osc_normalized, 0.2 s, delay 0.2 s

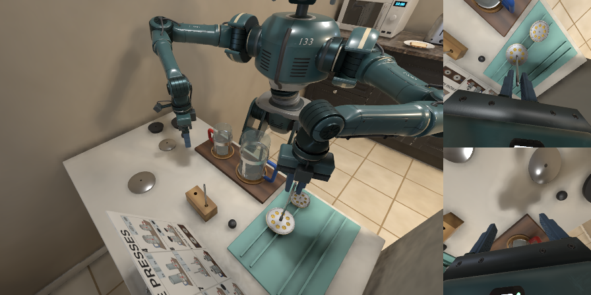R 431 -230 911, 0 0 -100, -68 -73 0, 90. L 508 210 998, 0 0 -100, -28 96 0, 16. Base. Camera 862 226 1424, -61 -40 -68, -55 83 0

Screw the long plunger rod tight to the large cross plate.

[0.000, 0.000, 0.000, 0.000, 0.000, 0.000, -0.63, 0.000, 0.002, -0.039, 0.002, -0.007, 0.699, 0.71, 0.000, 0.000, 0.000]
